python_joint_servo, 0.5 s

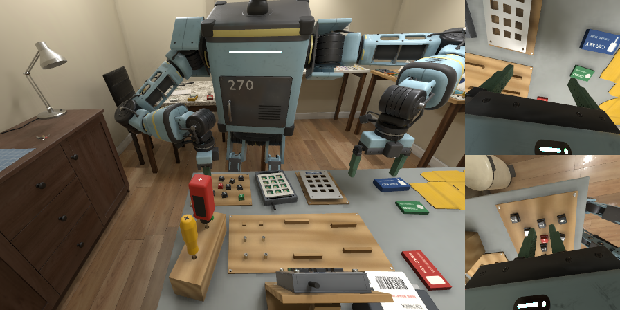R joints 62 38 -71 124 55 -98 -27, 336 -138 47, 1 1 -100, -97 -24 -1, 26. L joints 124 79 -124 127 82 -74 59, 345 370 127, 1 -1 -100, -17 99 -1, 110. Torso joints 477. Base. Camera 901 62 510, -83 -16 -53, -17 98 -3
right.servo_j([1.084, 0.660, -1.239, 2.159, 0.963, -1.719, -0.469])
right.gripper.move(0.026)
left.servo_j([2.170, 1.374, -2.172, 2.225, 1.426, -1.285, 1.023])
left.gripper.move(0.110)
torso.move(0.477)
base.move(0.000, 0.000, 0.000)

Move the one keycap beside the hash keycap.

right.servo_j([1.053, 0.659, -1.267, 2.109, 0.914, -1.664, -0.510])
right.gripper.move(0.021)
